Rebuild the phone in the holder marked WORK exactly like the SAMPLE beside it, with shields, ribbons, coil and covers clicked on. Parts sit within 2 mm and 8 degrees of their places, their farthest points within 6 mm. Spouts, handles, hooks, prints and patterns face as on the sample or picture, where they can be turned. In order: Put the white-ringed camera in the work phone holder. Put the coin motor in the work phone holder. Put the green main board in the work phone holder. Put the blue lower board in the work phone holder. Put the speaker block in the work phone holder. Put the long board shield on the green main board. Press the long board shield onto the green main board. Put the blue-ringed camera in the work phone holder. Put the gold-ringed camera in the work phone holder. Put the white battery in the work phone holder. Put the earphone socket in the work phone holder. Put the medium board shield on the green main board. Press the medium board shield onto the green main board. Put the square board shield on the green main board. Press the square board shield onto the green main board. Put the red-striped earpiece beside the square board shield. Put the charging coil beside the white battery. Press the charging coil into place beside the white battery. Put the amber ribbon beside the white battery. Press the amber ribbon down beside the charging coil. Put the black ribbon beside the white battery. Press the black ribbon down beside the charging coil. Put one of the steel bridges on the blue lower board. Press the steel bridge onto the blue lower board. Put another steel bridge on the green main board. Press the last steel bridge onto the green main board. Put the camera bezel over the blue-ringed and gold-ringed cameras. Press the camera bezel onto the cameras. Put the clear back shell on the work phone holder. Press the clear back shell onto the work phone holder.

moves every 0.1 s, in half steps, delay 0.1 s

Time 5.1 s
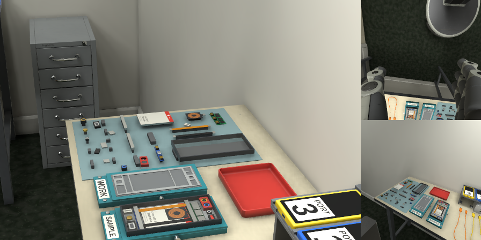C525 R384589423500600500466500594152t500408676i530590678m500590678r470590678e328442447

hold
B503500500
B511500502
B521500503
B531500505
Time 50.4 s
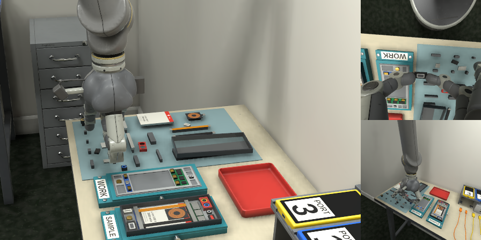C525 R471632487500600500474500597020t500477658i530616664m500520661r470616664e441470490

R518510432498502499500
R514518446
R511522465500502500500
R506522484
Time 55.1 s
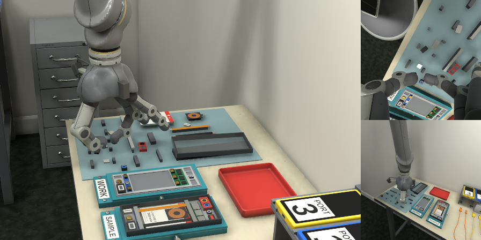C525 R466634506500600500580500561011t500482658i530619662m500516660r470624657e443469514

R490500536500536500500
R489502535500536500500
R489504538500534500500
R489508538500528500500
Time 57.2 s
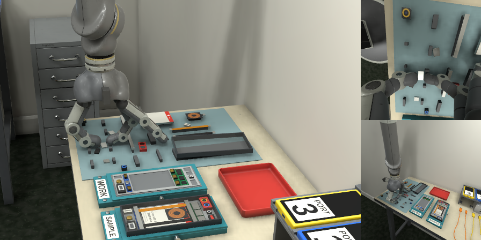C525 R461643520500600499595500530011t500482658i530619662m500516660r470624657e446476524

Rt500504500i500506495m500496500
Rt500505500m500495500
Rm500495500
Rt500504500m500495500
Rt500500499i500499500m500498498r500499501
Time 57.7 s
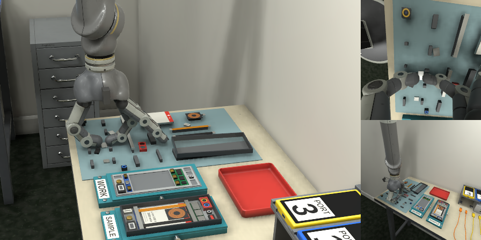C525 R461643520500600499595500530005t500485658i530624657m500513661r470624657e446476524

R500502500i500497502r500496504
R500500500i500497503m500498498r500495504
R500488500i500495504r500494505
R501474498i500494505r500495504
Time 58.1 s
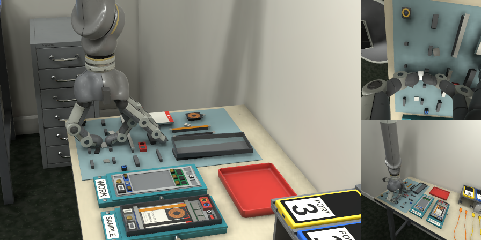C525 R461643520500600499595500530005t500484658i530622659m500512660r470620661e446475524

R512462489
R527458478
R549470460503502500500
R569484446e505506494
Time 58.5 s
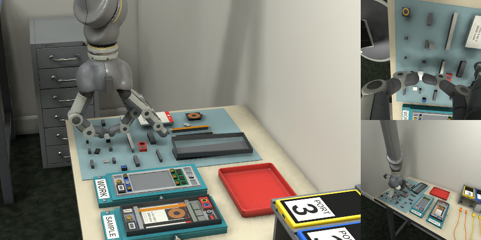C525 R466635517500600500595500530005t500484658i530616664m500512660r470617664e442470525

R578494435500504500500e514522493
R581498435e519528484
R581500432498502499500e521532478
R578500435500502497500i500499501r500499501e521534478
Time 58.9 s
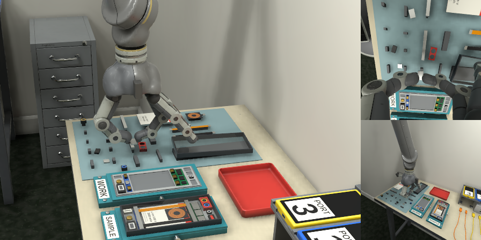C525 R483633503500600500596500527005t500484658i530616664m500512660r470617664e446476522

R572502443501504498500e519534477
R563504451
R549510460500502497500
R537514468500502497500
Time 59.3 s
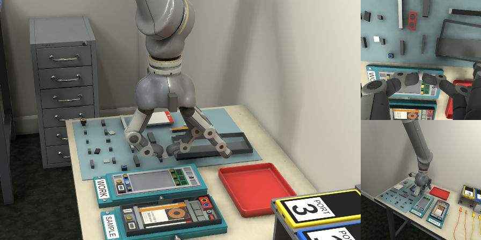C525 R498634491500600501597499525005t500484658i530615665m500512660r470616664e450484517

R520518483
R509516492
R503510500
R502502501
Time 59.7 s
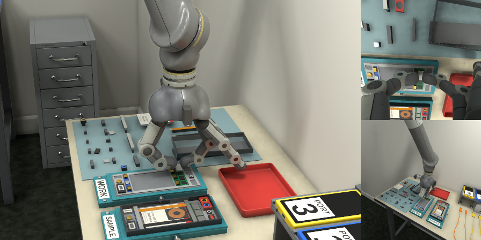C525 R502638487501600501597499525005t500484658i530615665m500512660r470616665e452488515

hold
hold
R500502500
R502506501
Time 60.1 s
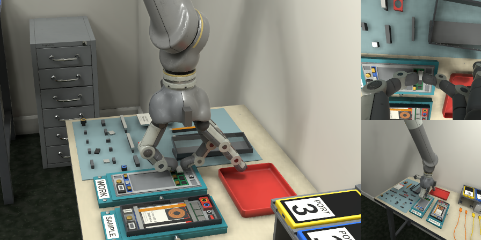C525 R502638487501600501597498525005t500484658i530615665m500512660r470616665e452488515

hold
hold
hold
Rm500499500
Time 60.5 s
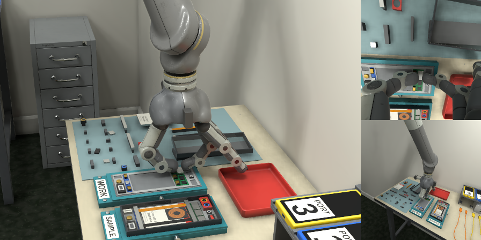C525 R502639488501600501597498525005t500484658i530615665m500512660r470616665e452488515

hold
R500498500t500499500m500501500
R498492499t500498500m500502500
R498488499
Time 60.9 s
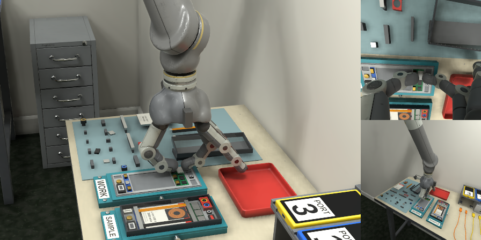C525 R502638487501600501597498525007t500483658i530615665m500513660r470616665e452488515

R500492500t500499500i500504496m500502500r500504497
Ri500507494r500507495
Ri500508494r500507494
hold
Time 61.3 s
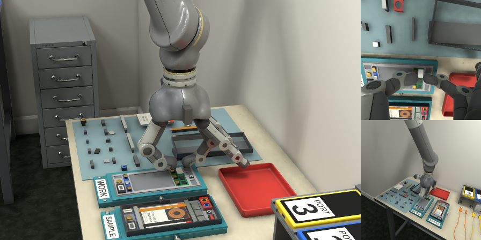C525 R502637487501600501597498525009t500483657i530623659m500515660r470621660e452487515

R500500500500500497500t500504500i500503497m500496500r500504497
R498506499501502493500t500505500m500495500
R496510499502502491500m500495500
R497514497502500494500t500504500i500501499m500495500
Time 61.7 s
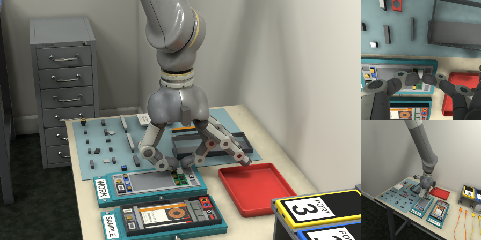C525 R502638487506600501597494524001t500487658i530624657m500511660r470624658e451486512

R498516499t500504500m500496500
R499518502
R499524502500500500500
R499530502t500497502i500499502m500499500r500499501
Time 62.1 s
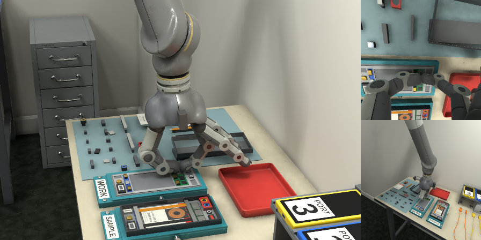C525 R502639487507600502597493524000t500490655i530624657m500509660r470625657e452487511

R499534502t500497502i500497503r500497502
Rr500497503
R499530502i500497502r500497502
R499530502i500498502r500498502
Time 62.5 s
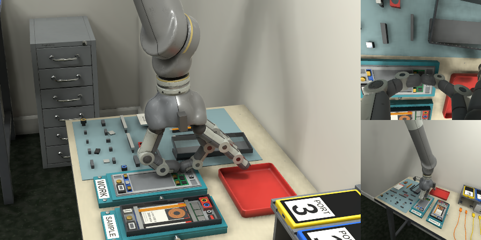C525 R502640487507600501597493524000t500489653i530621660m500509658r470621660e452487511

hold
R499526502
R499514502t500497505i500500499m500501502r500501499
R499498502t500495505i500502498m500504502r500503498
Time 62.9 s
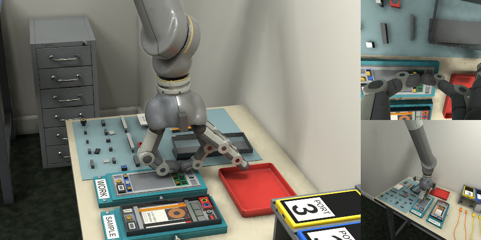C525 R502640487507600502597493524000t500489654i530620661m500509658r470621660e452487511

R499486502t500493504i500504496m500507502r500504497
R494478500t500494503r500503497
R481474504500494497500
R464476512501488496500r500502498
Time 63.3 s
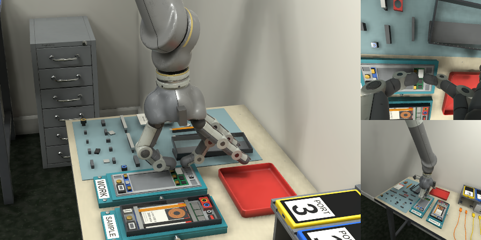C525 R500636488508600502596492526009t500483657i530624657m500515660r470622660e450482511

R440484518501484496500r500503497
R423494524501482496500r500503497
R417502527503482497500r500504496
R421508525504482495500
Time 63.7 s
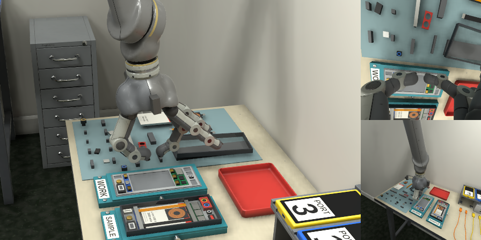C525 R483634493511599504591488540010t500482658i530624657m500516660r470621661e445473501

R438516518503486497500
R456524512501490498500
R477526509
R492522504
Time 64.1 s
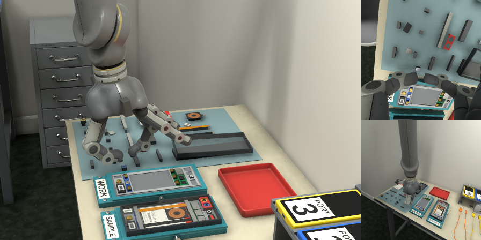C525 R475638496512599506588486546010t500482658i530624657m500516660r470621660e443474489

R497514500
hold
R500500500
hold
hold
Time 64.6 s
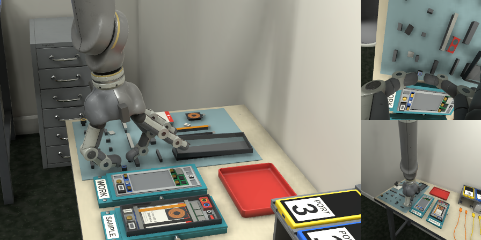C525 R475640496512599506588486545010t500482658i530624657m500516660r470621660e444475489

R500506500
R500512500
R500512500501500498500
R500508500
R498504499
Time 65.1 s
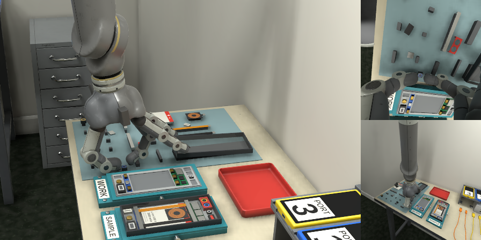C525 R475642496513599506588486545010t500482658i530624657m500516660r470621660e444477486

hold
hold
Rt500504500m500496500r500504497
Rt500505500m500495500
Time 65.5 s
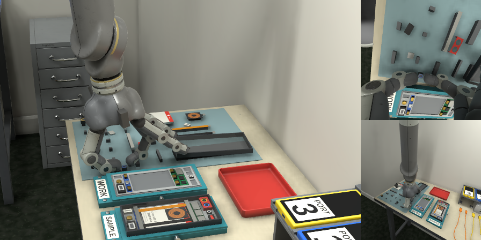C525 R474642496513599506588486545010t500482658i530624657m500516660r470621660e444478486

Rm500495500
Rt500504500m500495500
Rt500500499i500499501m500498498r500499501
Ri500496503r500496503
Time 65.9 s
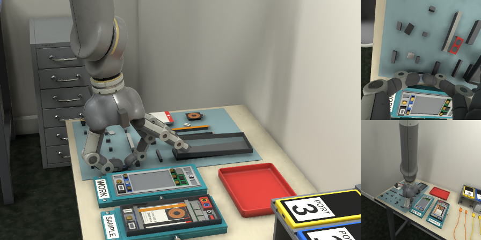C525 R474642496513599506588486545004t500486658i530624657m500512661r470624657e444477486

R500500500i500495504r500495504
R500490500i500496504m500498499r500495504
R503478500i500497503r500496504
R511466496499502502500i500496504r500496503
